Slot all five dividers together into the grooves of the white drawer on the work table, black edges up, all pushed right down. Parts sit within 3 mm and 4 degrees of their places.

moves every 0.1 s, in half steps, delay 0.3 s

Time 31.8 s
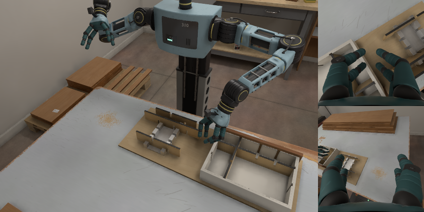C541 R424618494497556417403517515112t519434631i519566631m481566631r481434631e412647586 L535681404452584475457502590022t519519631i519481631m481481631r481519631e624619461

L422498522499548504500
L422498522502548501500
L422500522501548498500
L422500522500546497500
L422502522498546496500
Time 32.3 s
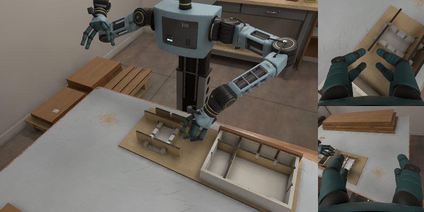C541 R424618494497556417403517515112t519434631i519566631m481566631r481434631e412647586 L516681409442582497495501600022t519519631i519481631m481481631r481519631e611617451

L422506522499546494500
L424512524497546493500e402506468
L424524524497544493500e396510476
L430538521496540492500
L451548516497528493500
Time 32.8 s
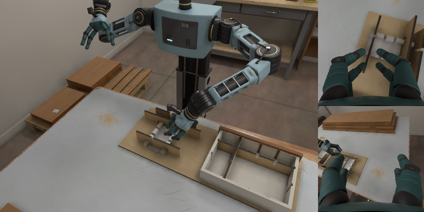C541 R424618494497556417403517515112t519434631i519566631m481566631r481434631e412647586 L500682414447584515528500596022t519519631i519481631m481481631r481519631e596619444

L473548510498516496500
L491536506
hold
hold
hold
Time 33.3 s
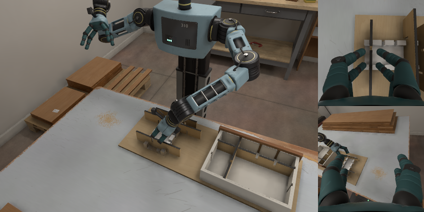C541 R423618494497556417403517515112t519434631i519566631m481566631r481434631e412647586 L488692418456586526550499587022t519519631i519481631m481481631r481519631e576623441

hold
hold
hold
L503498500
hold
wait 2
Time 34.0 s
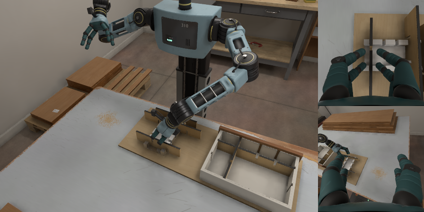C541 R423618494497556417403517515112t519434631i519566631m481566631r481434631e412647586 L488692418456586525550500587022t519519631i519481631m481481631r481519631e576624441

L503524502t500496500i500504500m500504500r500496500
L503546502499502502500
L503554502
L503544502t500496500i500504500m500504500r500496500
L504526501i500504500m500504500r500496500
L503512502t500496501
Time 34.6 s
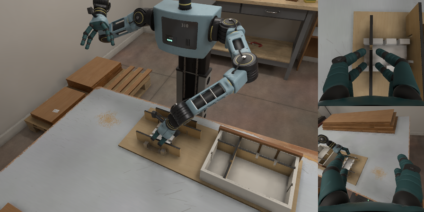C541 R423618494497556417403517515112t519434631i519566631m481566631r481434631e412647586 L488696418456586526550500587018t519517631i519483631m481484631r481517631e575626441

Lt500496500i500504500m500504500r500496500
Lt500496500i500504500m500504500r500496500
Lt500495500
Lt500499500i500501500m500501500r500499500
Lt500491495i500515493m500515493r500486493
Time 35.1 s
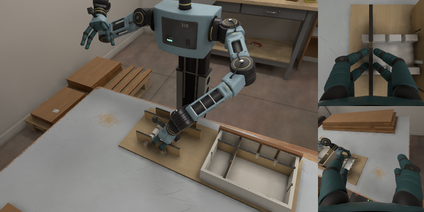C541 R423618494497556417403517515112t519434631i519566631m481566631r481434631e412647586 L488702418456586525550500586007t519511631i519488631m481489631r481512631e574629442

L502498501t500482489i500529483m500528483r500472483
L502492501t500475484i500537473m500536473r500464474
L502480501i500535474m500535474
L503454502t500477487i500535475r500466476
L504428501500498500500m500534475
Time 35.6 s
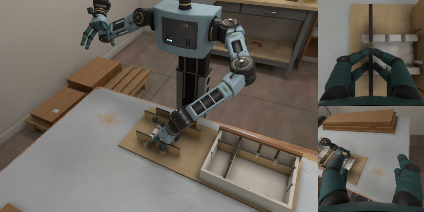C541 R423618494497556417403517515112t519434631i519566631m481566631r481434631e412647586 L488702418456586525550500586002t519508630i519490630m481491630r481509630e574629442

L518406496500492500500
L537398490500484500500e550446499
L563416481500472500500e571450507
L585442475500462500500
L598468470500456500500
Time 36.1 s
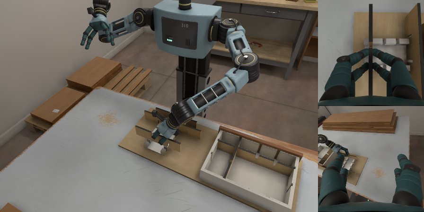C541 R423618494497556417403517515112t519434631i519566631m481566631r481434631e412647586 L490689417455586524548501588001t519508630i519491630m481491630r481509630e581621441

L605482468502452501500
L603492466502452501500
L602496468500452500500
L601498470500454500500
L601498470498454499500
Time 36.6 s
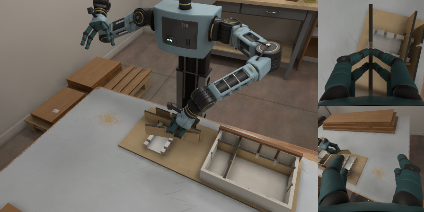C541 R424618494497556417403517515112t519434631i519566631m481566631r481434631e412647586 L509679410450586509519501598001t519508630i519491630m481491630r481509630e602616447

L600498468500452500500
L600500468500452500500
L600500468500452500500
L600498468500454497500
L600498468500454497500
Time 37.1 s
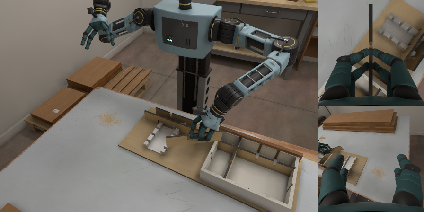C541 R424618494497556417403517515112t519434631i519566631m481566631r481434631e412647586 L531678402450586490482502598001t519508630i519491630m481491630r481509630e619617457

L600498468500452497500
L600498468498452499500
L600498468498452499500
L598500467498452499500
L597504469498452499500
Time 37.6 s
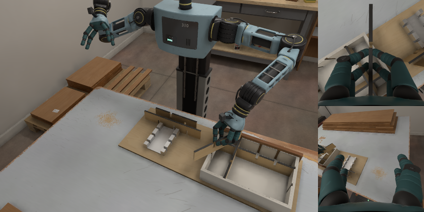C541 R424618494497556417403517515112t519434631i519566631m481566631r481434631e412647586 L553678394457586472448502585001t519508630i519491630m481491630r481509630e629619467

L594506469498454499500
L589508473498458499500
L570516479500466497500
L547524487501478498500
L525520493501488498500
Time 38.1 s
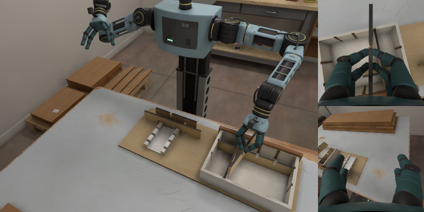C541 R424618494497556417403517515112t519434631i519566631m481566631r481434631e412647586 L575679386470586458421502561001t519508630i519491630m481491630r481509630e633621473

L508510499
hold
hold
hold
hold
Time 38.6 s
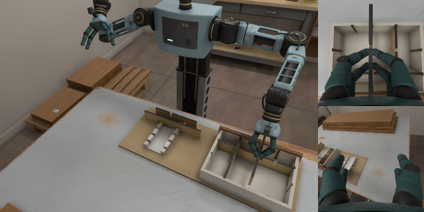C541 R424618494497556417403517515112t519434631i519566631m481566631r481434631e412647586 L584683383477586455414503550001t519508630i519491630m481491630r481509630e633621474

Lt500478487i500535474
hold
L498498503
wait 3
L500500503
L499506504
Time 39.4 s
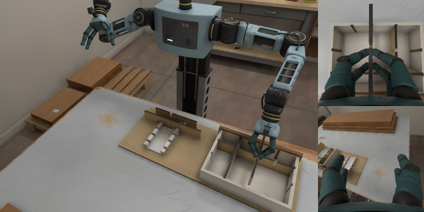C541 R424618494497556417403517515112t519434631i519566631m481566631r481434631e412647586 L583683384477586455413503550001t519508630i519491630m481491630r481509630e633621474

L499512504
L499516504
L500520503
L500524503
L500524503
L500520503
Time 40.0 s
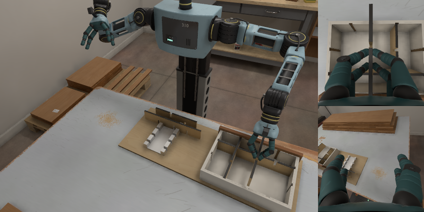C541 R424618494497556417403517515112t519434631i519566631m481566631r481434631e412647586 L583686384477586455414503550001t519508630i519491630m481491630r481509630e633621473

hold
hold
L500498503
hold
hold
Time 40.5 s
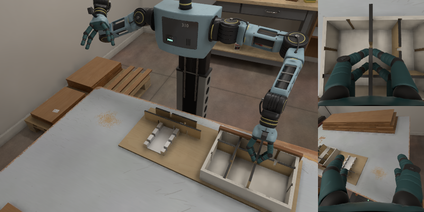C541 R424618494497556417403517515112t519434631i519566631m481566631r481434631e412647586 L583690384477586455414503550001t519508630i519491630m481491630r481509630e633621472

L500518503
L500538503t500479488m500535474r500466475
L500554503
L500558503
L500548503
L500536503
L500518503
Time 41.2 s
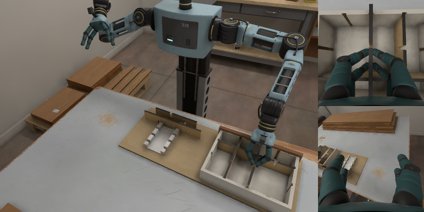C541 R424618494497556417403517515112t519434631i519566631m481566631r481434631e412647586 L583699384477587455414503550001t519508630i519491630m481491630r481509630e631622470

hold
L500504503502500501500
hold
hold
L500502503500500500500
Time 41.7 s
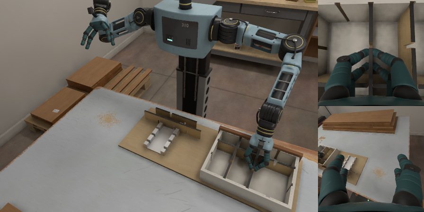C541 R424618494497556417403517515112t519434631i519566631m481566631r481434631e412647586 L583703384477586455413503550001t519508630i519491630m481491630r481509630e630622469

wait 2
L500498503t500484492i500528482m500528482r500473483
L500490503t500494497i500510495m500510495r500490495
L500472503t500501500i500499500m500499500r500501500
L499452502t500503500i500497500m500497500r500503500
L496424505500502500500t500505500i500495500m500495500r500505500
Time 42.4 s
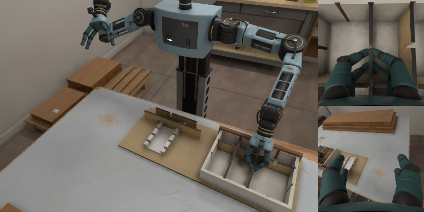C541 R424618494497556417403517515112t519434631i519566631m481566631r481434631e412647586 L583703384476586455413502550001t519508630i519491630m481491630r481509630e630622469

L489404512499506502500t500508500i500492500m500492500r500508500
L471408533496518502500t500508501
L448428554494532505500t500505501i500495501r500505501
L435454569494542505500
L429472574495548506500e513504529
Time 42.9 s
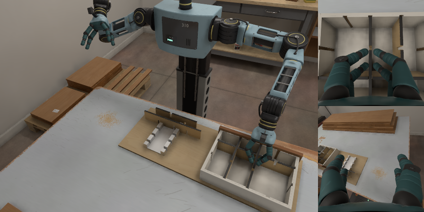C541 R424618494497556417403517515112t519434631i519566631m481566631r481434631e412647586 L582689385475586456415502552015t519515630i519484630m481485630r481515630e634621474

L428484576495550506500e509508521
L425492576497550508500
L425496576498548506500
L424498578501548506500
L424500578500548503500
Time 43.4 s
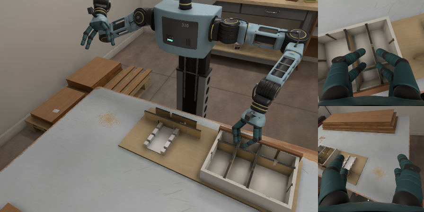C541 R424618494497556417403517515112t519434631i519566631m481566631r481434631e412646586 L567680400459583462435502576022t519519631i519481631m481481631r481519631e637621480

L424500578502550501500
L425500576503550500500
L425500576505550496500
L425500576505548494500
L425498576501548491500
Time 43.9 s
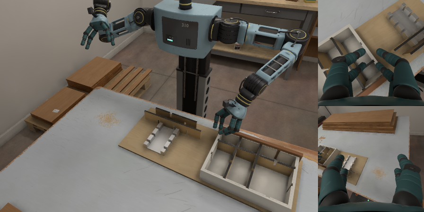C541 R424618494497556417403517515112t519434631i519566631m481566631r481434631e412647586 L551680417446582479467502594022t519519631i519481631m481481631r481519631e636621478

L426498575501546488500
L427500573501546488500
Re500498500 L427502573501546486500e443488432
L428504572499546484500
L430508570497544483500
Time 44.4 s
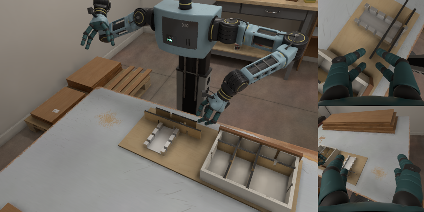C541 R424618494497556417403517515112t519434631i519566631m481566631r481434631e412646586 L534680433448586500503501600022t519519631i519481631m481481631r481519631e628620466

L430514570497544483500
L433528568495542484500
L440544563493538485500
L458554544496526492500
L480554525498514496500e456510478
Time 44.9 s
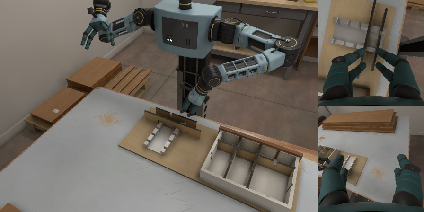C541 R424618494497556417403517515112t519434631i519566631m481566631r481434631e412646586 L518682449463592515537500593022t519519631i519481631m481481631r481519631e611617451

L496538509
hold
hold
hold
hold
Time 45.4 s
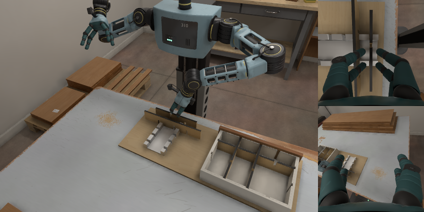C541 R423618494497556417403517515112t519434631i519566631m481566631r481434631e412647586 L511692456471594518550499586022t519519631i519481631m481481631r481519631e601619446

hold
hold
L504500501
hold
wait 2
L502520501t500495500i500505500m500504501r500495500
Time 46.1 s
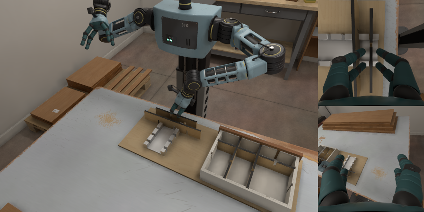C541 R423618494497556417403517515112t519434631i519566631m481566631r481434631e412647586 L511693456470594517550500586022t519519631i519481631m481481631r481519631e601619446

L502538501499498502500
L502546501i500505500r500495500
L502536501t500495500i500506500m500505500r500495500
L502522501t500495500i500505500m500506500r500495500
L502510501i500505500m500506500r500495500
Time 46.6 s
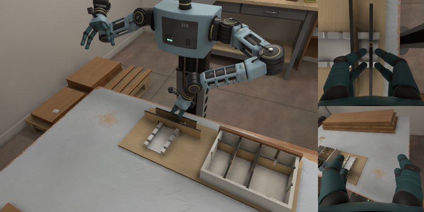C541 R423618494497556417403517515112t519434631i519566631m481566631r481434631e412647586 L511698456470594517550500587013t519514631i519485631m481484631r481515631e600621446

Lt500495500i500506500m500506500r500495500
Lt500499500i500501500m500501500r500499500
Lt500490495i500516492m500516492r500485492
Lt500481489i500529481m500529481r500471482
Lt500475484i500538472m500538472r500463473
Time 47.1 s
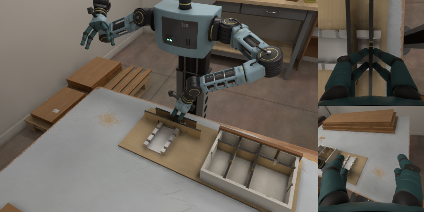C541 R424618494497556417403517515112t519434631i519566631m481566631r481434631e412647586 L511701456470594517550500587005t519510632i519489632m481489632r481511632e600622446

L502498501m500536473r500465474
L502490501i500536473
L502480501
L502454501t500477486
L504430501
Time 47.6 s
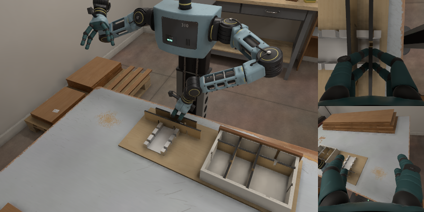C541 R423618494497556417403517515112t519434631i519566631m481566631r481434631e412647586 L511701456470594517550500587001t519508630i519491631m481491631r481508630e600622446

L515408489500494500500
L530400475500486500500
L556416454500472500500
L577444435500462500500
L591468423501454498500
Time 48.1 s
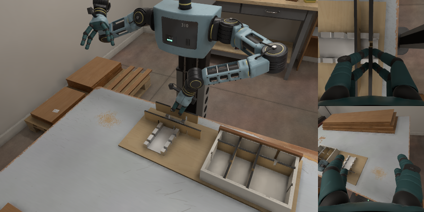C541 R423618494497556417403517515112t519434631i519566631m481566631r481434631e412647586 L513686454469594515546501589001t519508630i519491631m481491631r481508630e606618448

L595482416501452498500
L595492416500452500500
L594496418498452499500
L594498418498452499500
L597500417498452499500
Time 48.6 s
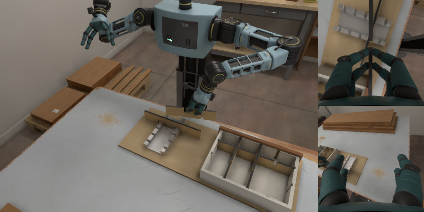C541 R424618494497556417403517515112t519434631i519566631m481566631r481434631e412647586 L532678437465594505516500599001t519508630i519491631m481491631r481508630e623618460

L597500417498452499500
L595500416498450499500
L595500416500450497500
L594500418500452497500
L594500418498452499500
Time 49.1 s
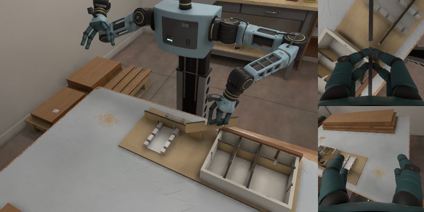C541 R424618494497556417403517515112t519434631i519566631m481566631r481434631e412647586 L550677420465594493483501599001t519508630i519491631m481491631r481508630e630619469

L594498418497452498500
L595500416497450498500
L594500418497450498500
L594502418498450499500
L594502418498452499500
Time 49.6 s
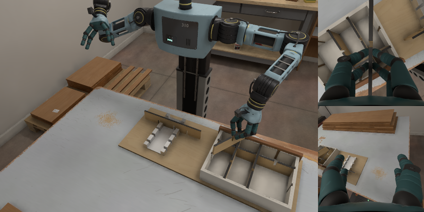C541 R424618494497556417403517515112t519434631i519566631m481566631r481434631e412647586 L571677401471594482449501586001t519508630i519491631m481491631r481508630e633620473

L590506420498454499500
L584508425498456496500
L567516442498464496500
L545524461497476498500
L523520482
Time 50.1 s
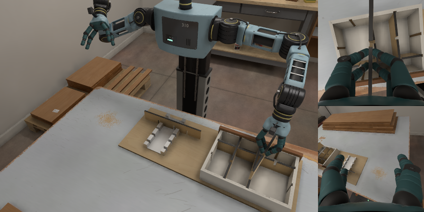C541 R424618494497556417403517515112t519434631i519566631m481566631r481434631e412647586 L593679381480594472420501559001t519508630i519491631m481491631r481508630e630619468

L509510494497494498500
hold
hold
hold
hold
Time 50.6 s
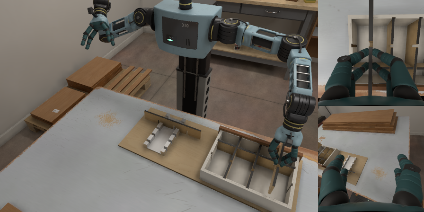C541 R424618494497556417403517515112t519434631i519566631m481566631r481434631e412647586 L599682375485594469413503550001t519508630i519491631m481491631r481508630e628620466

hold
hold
L498496503
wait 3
L499502504
L498508506498500499500
L500514507t500478487i500537472
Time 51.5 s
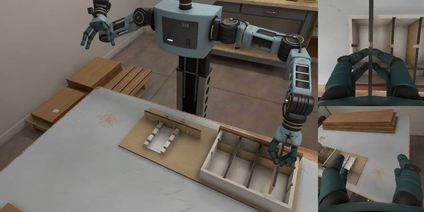C541 R424618494497556417403517515112t519434631i519566631m481566631r481434631e412647586 L599682375485594469413503550001t519508630i519491631m481491631r481508630e628620466

L499516504
L500520503
L500522503
L500524503
L500520503
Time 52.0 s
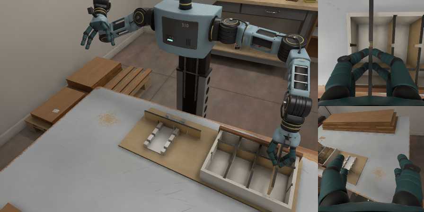C541 R424618494497556417403517515112t519434631i519566631m481566631r481434631e412647586 L599686376486594468413504550001t519508630i519491631m481491631r481508630e628620466

hold
hold
hold
hold
L500518503
